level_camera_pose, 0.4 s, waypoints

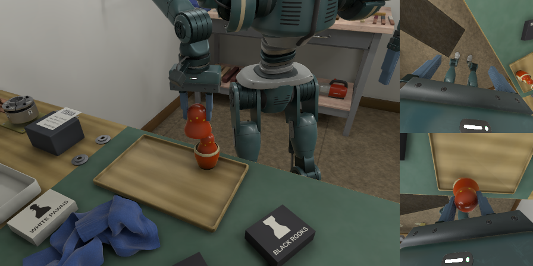R -19 364 591, 0 100 0, -98 0 18, 46. L 442 265 567, 0 100 0, -98 0 -20, 110. Base. Camera 540, -2 58 82, 100 3 0
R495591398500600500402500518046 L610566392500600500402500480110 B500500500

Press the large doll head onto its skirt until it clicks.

R501591400500600500402500481035
